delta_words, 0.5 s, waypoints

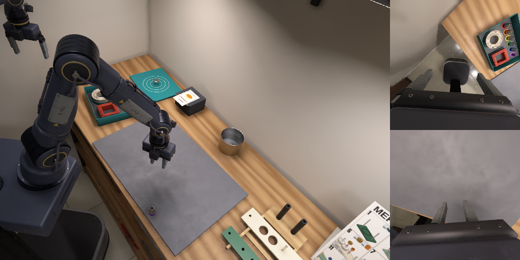R -44 829 579, -1 100 1, 92 1 -38, 38. L -596 637 942, 0 100 0, 99 0 -11, 110. Base. Camera 1791, 9 73 68, 99 -12 0

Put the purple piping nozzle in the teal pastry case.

R left 5 down 19 near 159 cw 4 L right 0 B500500500
